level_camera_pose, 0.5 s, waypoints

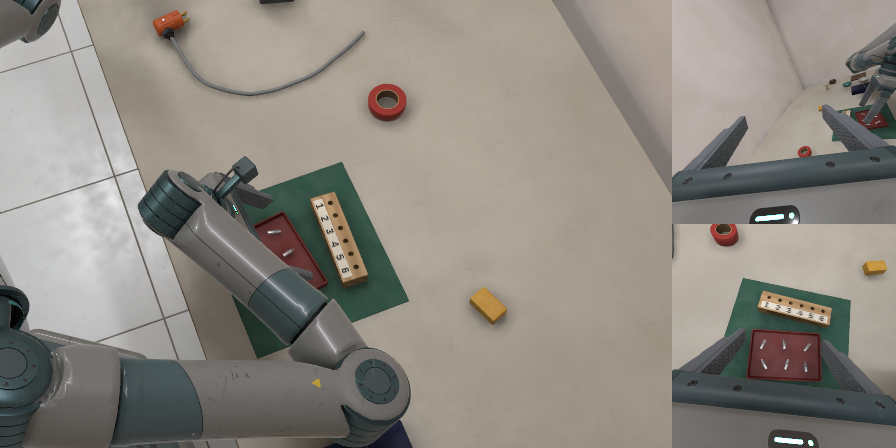R -68 1457 755, 50 83 24, 43 1 -90, 128. L -127 1194 1167, 77 7 -64, -63 29 -72, 128. Camera 1514, 1 88 47, 100 -1 0
R483864439550583524543501410128 L468799542577507436437529428128

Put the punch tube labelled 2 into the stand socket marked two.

R481866439551583523542499409128 L468798542577507436437530428128
